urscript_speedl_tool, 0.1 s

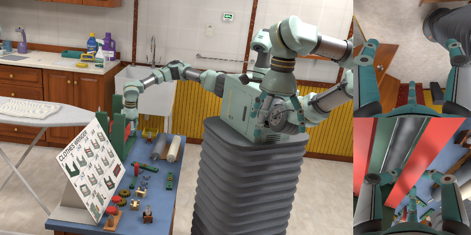R -198 730 1673, -3 100 2, 99 3 -10, 44, tips 0 -34 147, 23 16 145, -24 16 145. L 282 312 847, 0 100 0, -37 0 93, 142, tips 0 82 147, 71 -41 147, -71 -41 147. Base. Camera 840, 3 35 94, 100 -9 0

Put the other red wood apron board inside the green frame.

speedl(in_tool([0.007, -0.001, 0.000, 0.00, 0.00, 0.00]), a=5) # right
rq_move(202) # right
set_thumb([0.000, 0.000, 0.000]) # right
set_index([0.000, 0.000, 0.000]) # right
set_middle([0.000, 0.000, 0.000]) # right
speedl(in_tool([0.000, 0.000, 0.000, 0.00, 0.00, 0.00]), a=5) # left
rq_move(0) # left
set_thumb([0.000, 0.000, 0.000]) # left
set_index([0.000, 0.000, 0.000]) # left
set_middle([0.000, 0.000, 0.000]) # left
set_base([0.000, 0.000, 0.00])
